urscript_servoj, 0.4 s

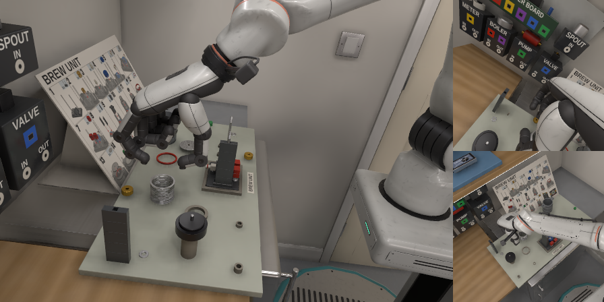R joints -24 11 102 -24 36 20, 642 260 1019, -2 7 -100, 99 11 -1, 29, tips 23 31 155, 23 102 156, 9 62 105, -14 57 94, -30 55 85. Torso joints 478. Base. Camera 497 716 1342, 7 -86 -51, -98 -15 12
servoj([-0.4235, 0.1982, 1.7828, -0.4119, 0.6334, 0.3447])
rq_move(201)
set_thumb([0.023, 0.031, 0.155])
set_index([0.023, 0.102, 0.156])
set_middle([0.009, 0.062, 0.105])
set_ring([-0.014, 0.057, 0.094])
set_little([-0.030, 0.055, 0.085])
set_torso([0.478])
set_base([0.000, 0.000, 0.0000])

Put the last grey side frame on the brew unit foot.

servoj([-0.5203, 0.3984, 1.5338, -0.5184, 0.7016, 0.4814])
set_ring([-0.014, 0.057, 0.093])
set_little([-0.030, 0.055, 0.084])
set_base([0.000, 0.000, 0.0001])
